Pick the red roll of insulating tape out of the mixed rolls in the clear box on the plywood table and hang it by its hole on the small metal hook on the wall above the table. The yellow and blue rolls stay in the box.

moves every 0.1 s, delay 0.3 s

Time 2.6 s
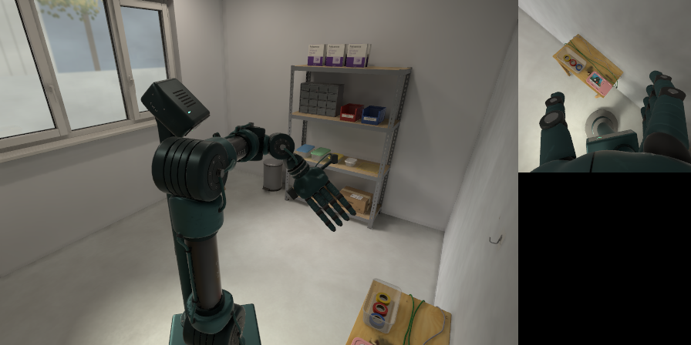C524 R556606426565575488506479402126t500424645i535574647m512574647r488574647l465574647

hold
R503504501502501500500t500503500i500496500m500496500r500496500l500496500
R508511503505502501500t500507500i500493500m500493500r500493500l500493500
R516523507509504501500t500510500i500490500m500490500r500490500l500490500
R524534510514506501500t500510499i500490499m500490499r500490499l500490499
R529542513517507502500t500509499i500490499m500490499r500490499l500490499
R531545513519507502500t500508500i500490500m500490500r500490500l500490500
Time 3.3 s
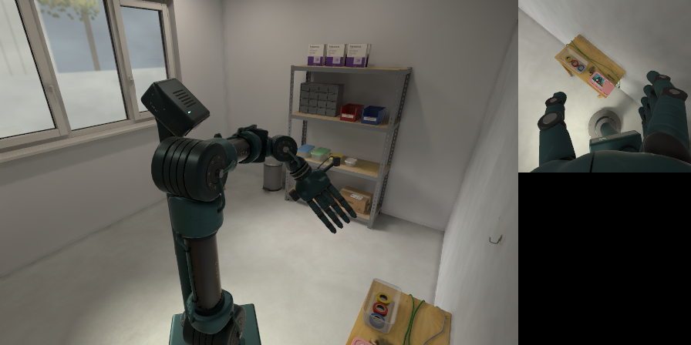C524 R560611428564577491504486401117t500430645i535566647m512566647r488566647l465566647

R532546514519507502500t500507499i500489500m500489500r500489500l500489500
R531545513519507502500t500507499i500489500m500489500r500489500l500489500
R532546514519508503500t500507499i500488500m500488500r500488500l500488500
R531546514519508502500t500508500i500488500m500488500r500488500l500488500
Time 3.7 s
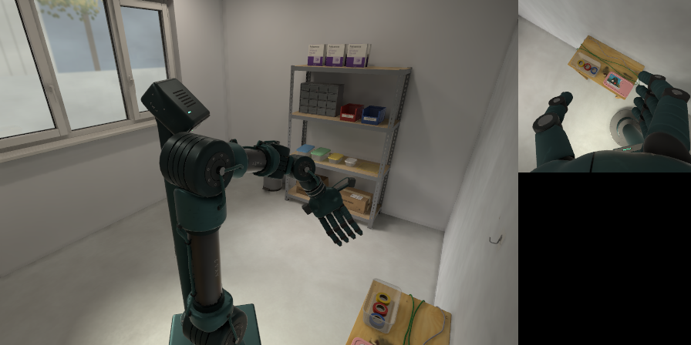C524 R572628433562579504493510401096t500439645i535554647m512554647r488554647l465554647

R532547514518508502500t500509500i500488500m500488500r500488500l500488500
R531545513516507502500t500510500i500488500m500488500r500488500l500488500
R531546513514507503500t500511500i500488500m500488500r500488500l500488500
R531547514513507504500t500512500i500488500m500488500r500488500l500488500
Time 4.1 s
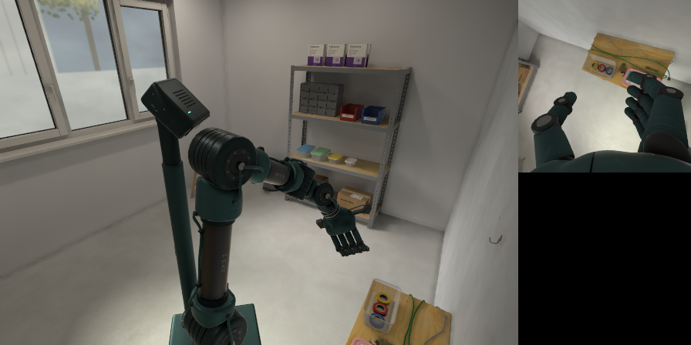C524 R583645438560579515483531407078t500445645i535541647m512541647r488541647l465541647

R531547514510506504500t500511500i500488500m500488500r500488500l500488500
R531547513507506505500t500511500i500488500m500488500r500488500l500488500
R530547514503505506500t500511500i500495500m500495500r500495500l500495500
R530548514500505507500t500512500i500495500m500495500r500495500l500495500
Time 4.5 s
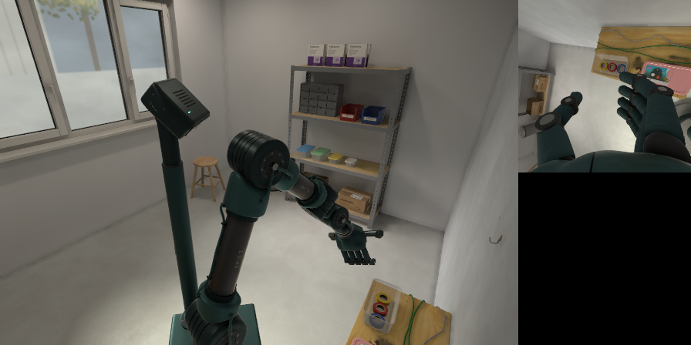C524 R596664444558578524472547416054t500456645i535528647m512528647r488528647l465528647

R529548514497504508500t500512500
R529549513495504509500t500513500
R528548513492504509500i500499500m500499500r500499500l500499500
R528549514490503510500t500507498i500497499m500497499r500497499l500497499
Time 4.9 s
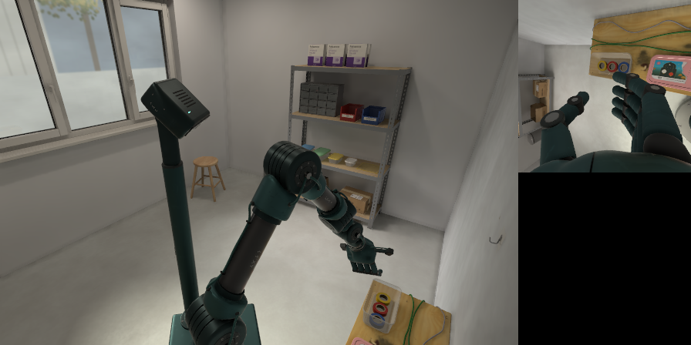C524 R608683450553582523461547420034t500467645i535519647m512519647r488519647l465519647

R528549515489502511500t500502500i500499500m500499500r500499500l500499500
R529549514489502511500t500504500
R528548514488503511500t500506499i500499500m500499500r500499500l500499500
R527547513488502510500t500514495i500495498m500495498r500495498l500495498
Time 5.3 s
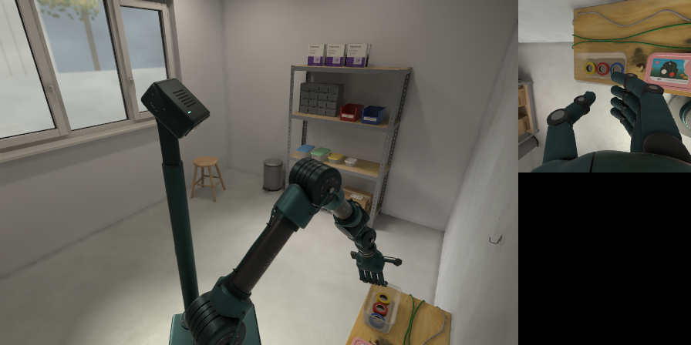C524 R621706455539592508451528417021t500477644i535516646m512516646r488516646l465516646

R523540512490502509500t500502500i500501500m500501500r500501500l500501500
R519533509492501507500
R512521506495501504500i500503501m500503501r500503501l500503501
R506512504497500502500
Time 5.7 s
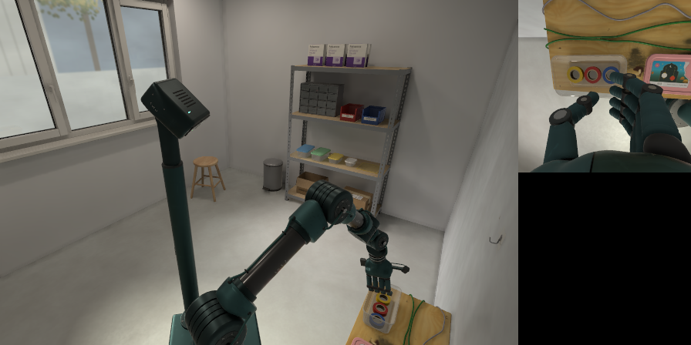C524 R631725460525597492446507416011t500484642i535514645m512514645r488514645l465514645

R503504502
hold
hold
hold
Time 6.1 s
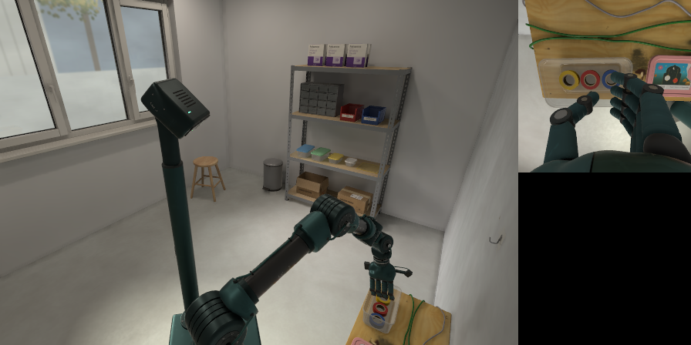C524 R634731462520597487445500416017t500481644i535517646m512517646r488517646l465517646

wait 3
R502505502501500503500
R504512505503501506500
R507524508506501509500
R508531511508500512500
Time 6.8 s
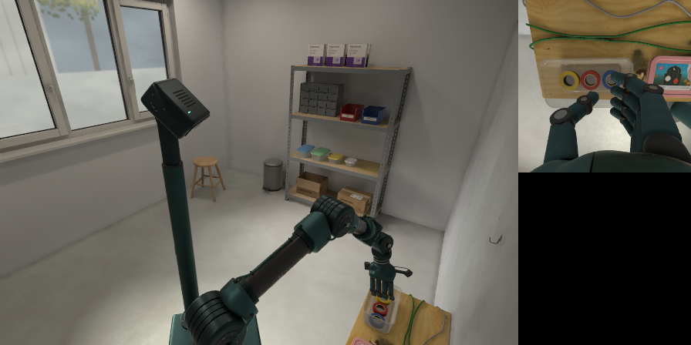C524 R634731462520597487445500416017t500481644i535517646m512517646r488517646l465517646

R508536510508500512500
R507536508507500509500
R504537505504500505500
R501536502502500502500
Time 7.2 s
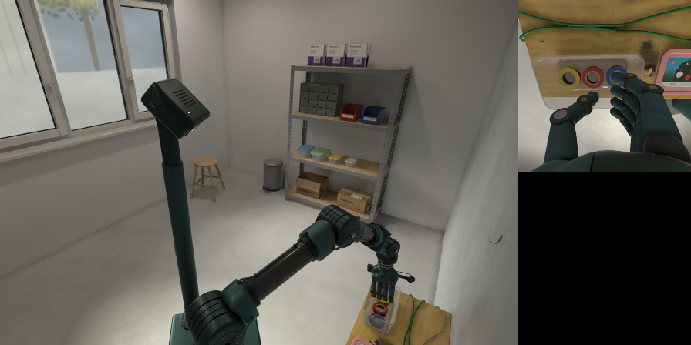C524 R637739465509599493445499417017t500481644i535517646m512517646r488517646l465517646

R500531501
R501525500
R500516500
R500509500
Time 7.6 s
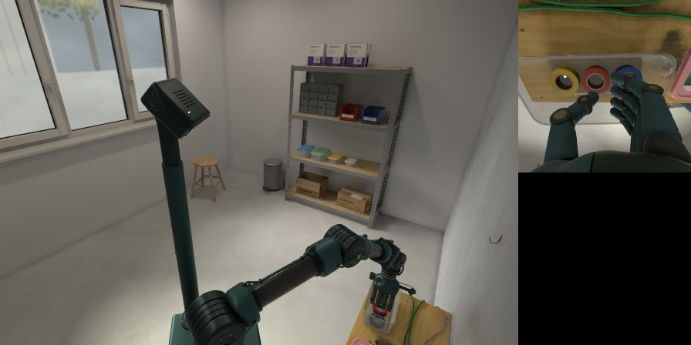C524 R638754468500600499445499417018t500481644i535517646m512517646r488517646l465517646

hold
hold
hold
hold
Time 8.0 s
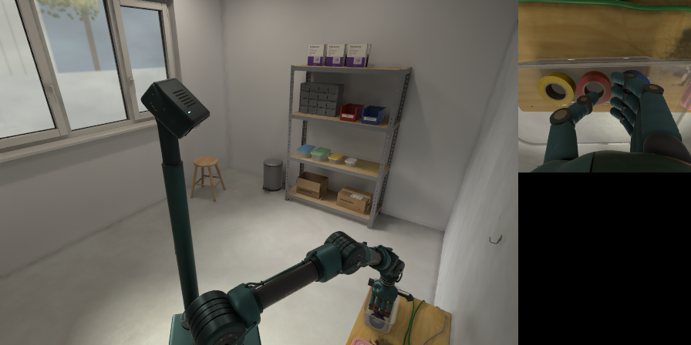C524 R638761468500600500445500417018t500481644i535517646m512517646r488517646l465517646

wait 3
R500503499
R500506498
R501507499
R502507502
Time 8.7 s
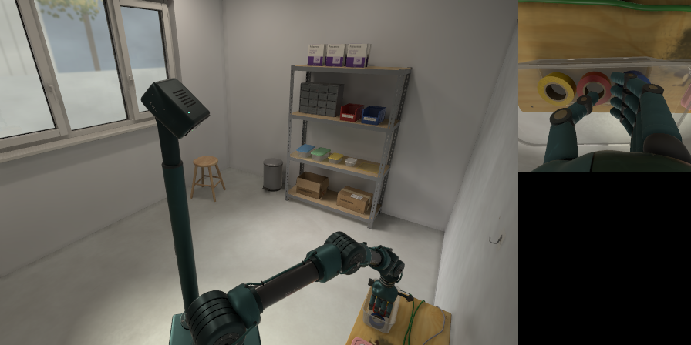C524 R638761468500600500445500417018t500481644i535517646m512517646r488517646l465517646

R502508503
R501509503
hold
hold
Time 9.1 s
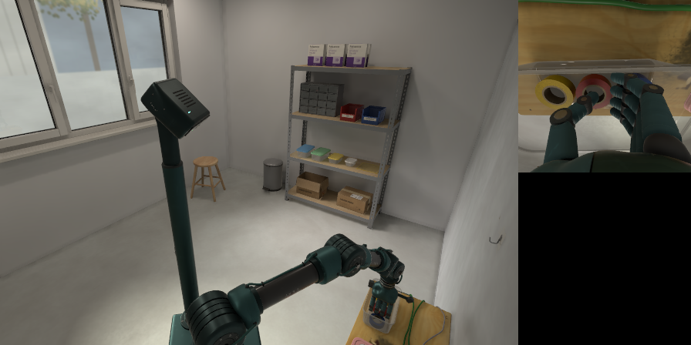C524 R639764468500600500445500417017t500481644i535517646m512516646r488516646l465517646

Rm500502501r500502501
Rt500503500i500497500m500498501r500498501l500497500
Rt500505500i500496500m500496500r500496500l500496500
Ri500495500m500496500r500495500l500495500
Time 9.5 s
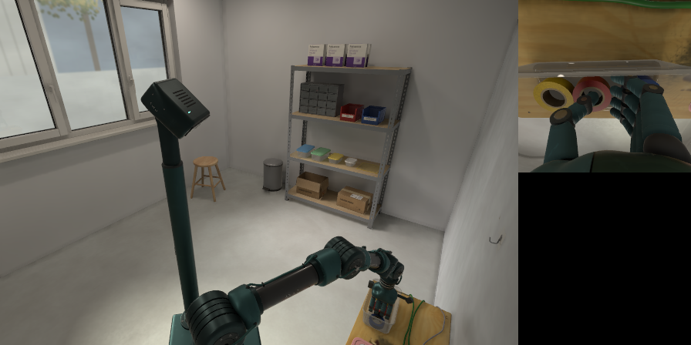C524 R639765469500600500445500417017t500481644i535517646m512516646r488516646l465517646

Rt500505500i500495500m500499500r500495500l500495500
Rt500505500i500495500m500501500r500501500l500495500
Ri500495500r500501500l500495500
Rt500499500i500495500l500495500
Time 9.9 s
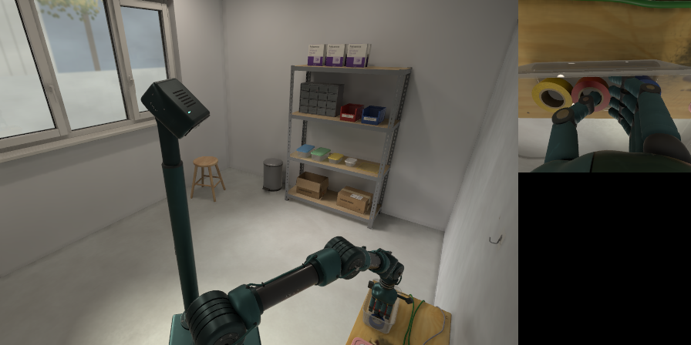C524 R639766468500600500444500417009t500485644i535512646m512513646r488513647l465512646

Rt500499500i500495500l500495500
Rt500503499i500500499m500499500r500498500l500500499
Rt500509497i500499499m500497499r500496499l500499499
Rt500515494i500497498m500495498r500494498l500497498
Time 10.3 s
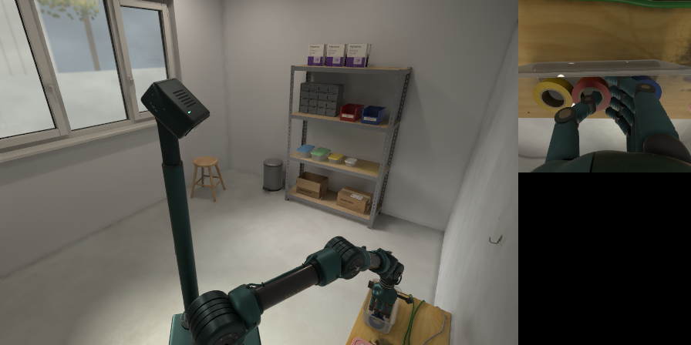C524 R639766469500600500445500417009t500486644i535507647m512514646r488514647l465507647

Rt500515493m500494498r500493497
Ri500496499m500493498r500492497l500496499
Rr500491497
Rm500492497
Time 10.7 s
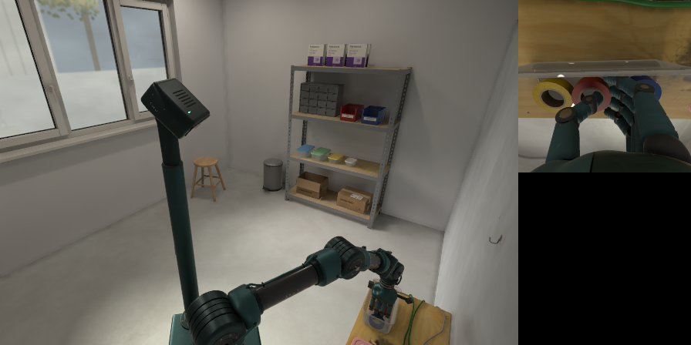C524 R639766469500600500445500417005t500490643i535504645m512514646r488514647l465504645

hold
hold
R500498500
R500493500
R501481500
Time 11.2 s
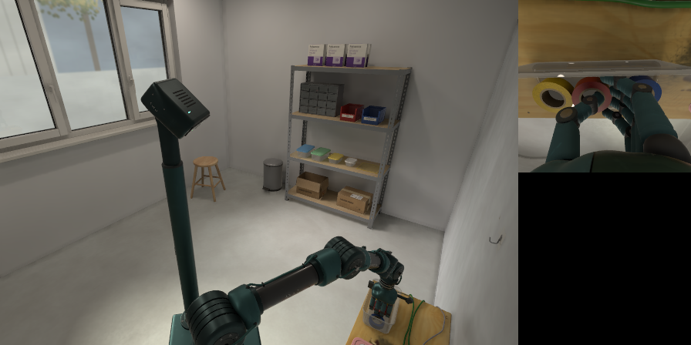C524 R639766469500600500445500417005t500490643i535502645m512514646r488514647l465502645

R501468500
R501455500
R500449500
R500457500500500501500
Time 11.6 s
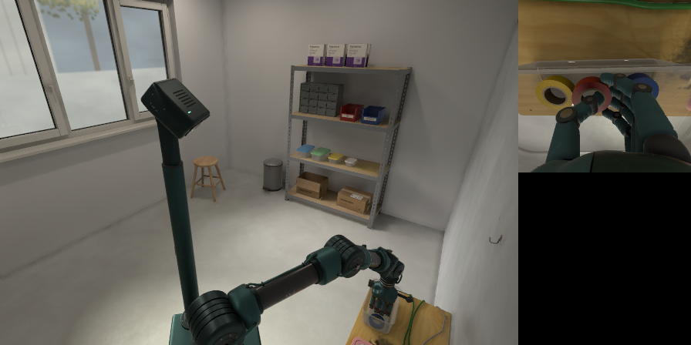C524 R639762469500600500445500417005t500491643i535502645m512514646r488514647l465502645

R500471500
R500486500t500511495m500491497r500490496
R500495500
hold
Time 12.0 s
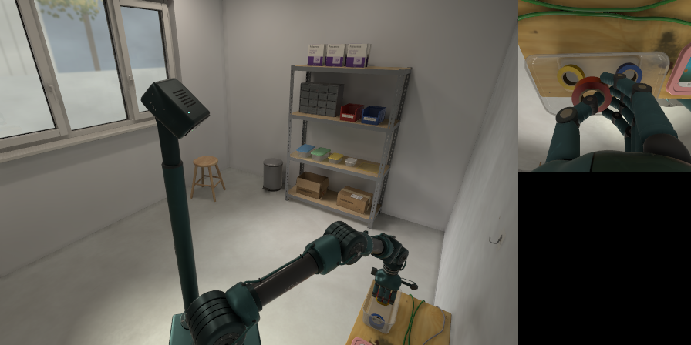C524 R639743469500600500445500417005t500491643i535502645m512514646r488514647l465502645

hold
R501491497499500498500
R502480494497500495500
R504463490493500491500
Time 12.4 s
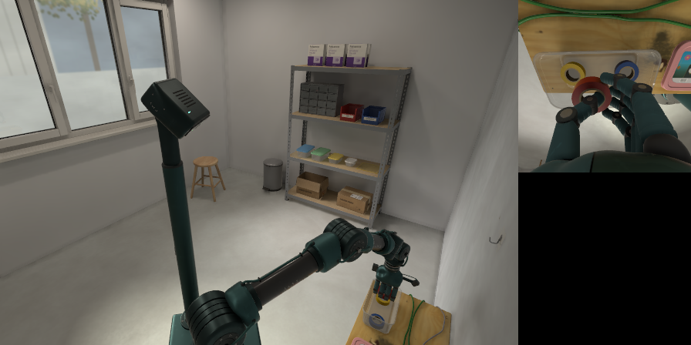C524 R639741469499600500445499417005t500491643i535502645m512514646r488514647l465502645

R505453486491500488500
R505444484489500486500
R506444482489500486500
R505444483489500486500
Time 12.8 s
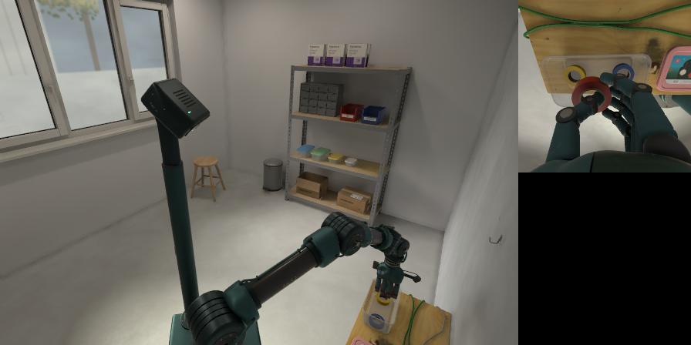C524 R640733466506600495444499417005t500491643i535502645m512514646r488514647l465502645

R506444482489501486500
R505443483488501486500
R506444483488501486500
R506445483489500486500
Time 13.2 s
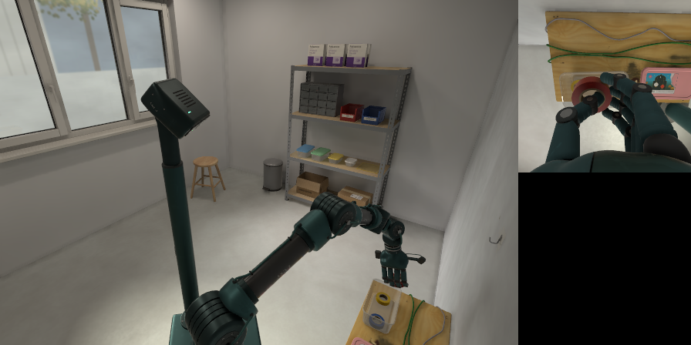C524 R643711459525595482444499417005t500491643i535502645m512514646r488514647l465502645

R506444482489500486500
R507444482488500486500t500510496m500490497r500489496
R507446482488501486500
R508446482489501486500
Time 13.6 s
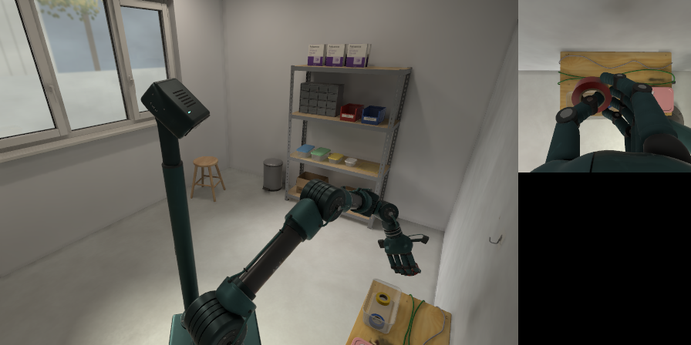C524 R646685450544583467443497418005t500491643i535502645m512514646r488514647l465502645

R508446482489501486500
R509445481489501486500
R508447482489500486500
R509448482490500486500
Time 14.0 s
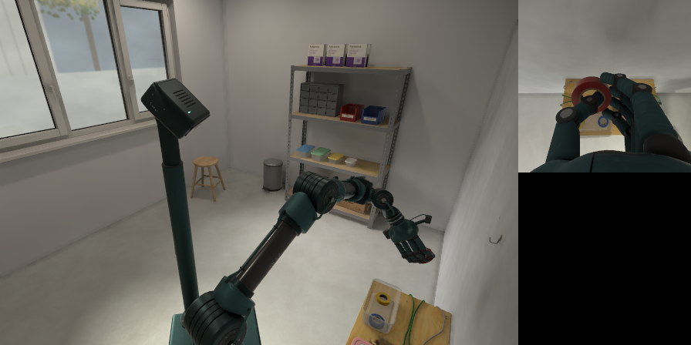C524 R649665444557570456442496418005t500490643i535502645m512514647r488514647l465502645

R508451483490500487500
R507460485492501489500
R505469489494501492500
R504482493496500495500
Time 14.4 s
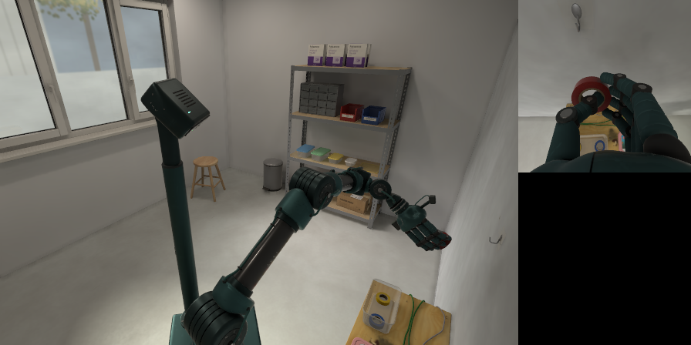C524 R653642436569550447441495419005t500490643i535502645m512514647r488513647l465502645

R502491497497500497500
R501497499
hold
hold
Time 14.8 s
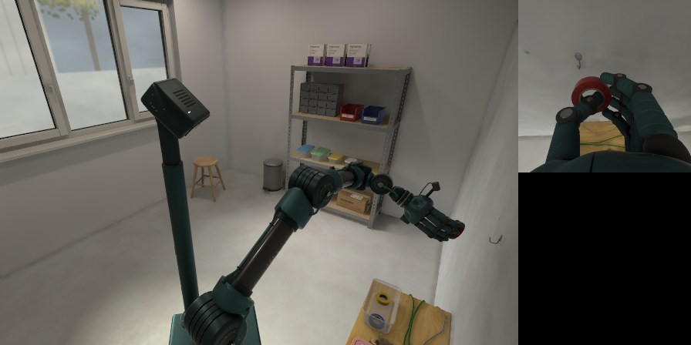C524 R655629431573537443440495420005t500490643i535502645m512514647r488513647l465502645

hold
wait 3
R510504501500500499500
R521507502499501497500m500490496
R533512503498501496500
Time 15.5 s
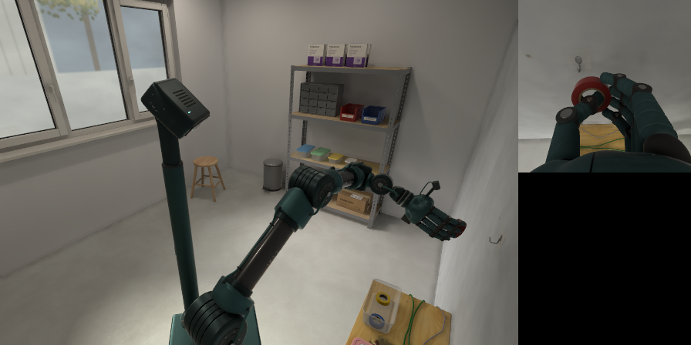C524 R655628431574536442440495420005t500490643i535502645m512514647r488513647l465502645

R536512503498501495500
R529510502
R517506502499500497500
R507501500
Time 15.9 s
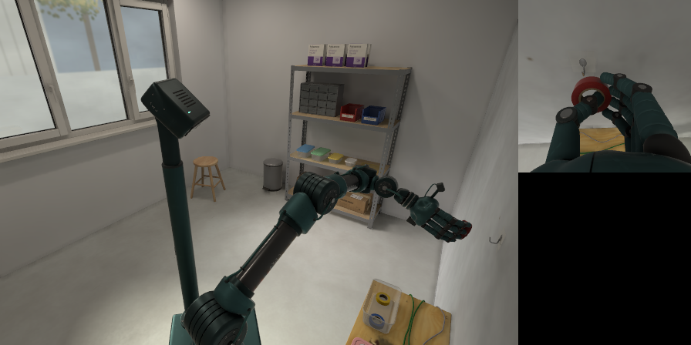C524 R663630431574533441439496421005t500490643i535502645m512514647r488513647l465502645

hold
hold
hold
hold
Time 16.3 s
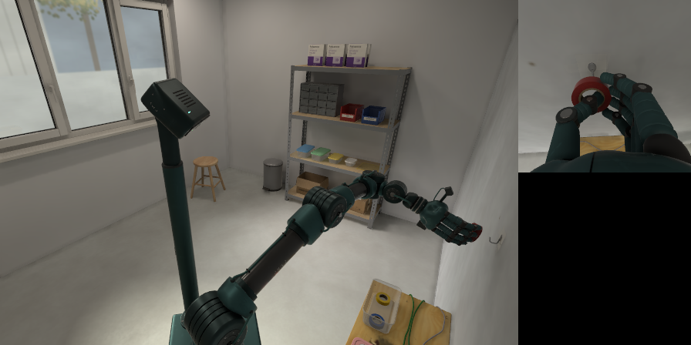C524 R671633432575529440439497421005t500490644i535502645m512513647r488513647l465502645

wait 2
R503501498
R507502495
R512503491499501500500
R515503489
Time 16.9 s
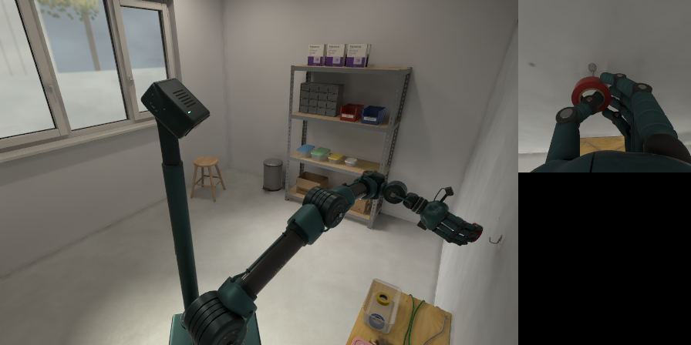C524 R671633432575529441439497421005t500490644i535502645m512513647r488513647l465502645

R514504489
R512503490500500500500
R510504493
R508505496
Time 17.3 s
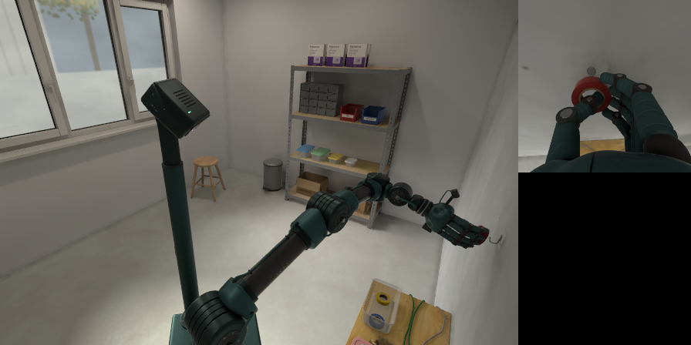C524 R675634429575529440438496422005t500490644i535502645m512513647r488513647l465502645

R505506497
R503507498t500510496m500489495
R502505498
R501503499
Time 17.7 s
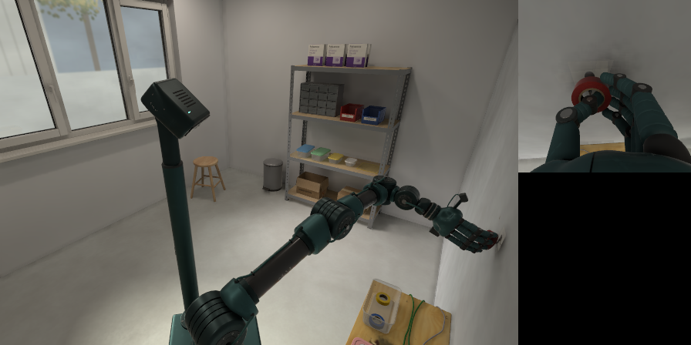C524 R680636425574529440438496422005t500490644i535502645m512513647r488513647l465502645

hold
hold
Rt500508498m500492497r500492497
Rt500503499m500497499r500497499
